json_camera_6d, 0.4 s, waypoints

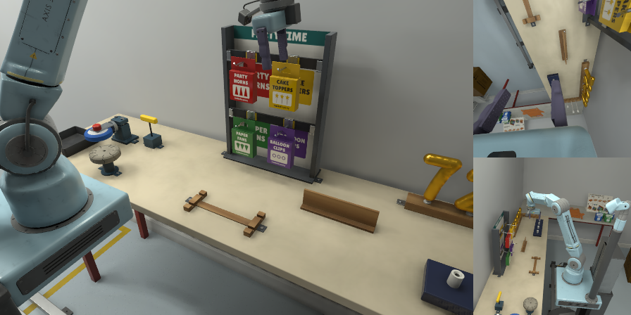R 98 -221 672, 18 88 43, 51 -46 73, 71. Camera 598, -3 -86 -52
{"arm": {"position": [0.098, -0.221, 0.672], "rotation": [-0.842, -0.092, 0.531, 0.510, -0.459, 0.728], "gripper": 0.071}}

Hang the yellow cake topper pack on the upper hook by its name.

{"done": true}
